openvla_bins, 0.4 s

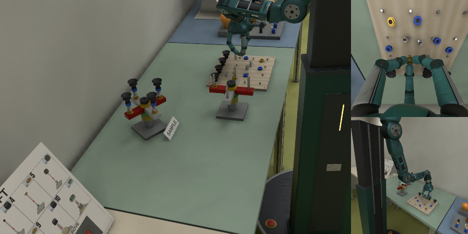R 270 -273 1668, 11 80 59, -74 46 -49, 12, tips 0 -13 152, 13 7 152, -12 7 152. Base. Camera 877, -12 -80 -59

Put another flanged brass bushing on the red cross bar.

121 134 52 119 59 78 0 128 128 128 128 128 128 128 128 128 128 128 128
